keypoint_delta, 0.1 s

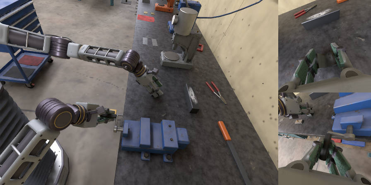R -64 527 346, 52 70 49, -2 59 -81, 17. L 174 560 557, 70 71 -2, -5 1 -100, 50. Camera 599, 10 73 68, 99 -13 0

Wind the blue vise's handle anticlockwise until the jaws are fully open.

R500546489498503497498497506 L500500503501501510500501491
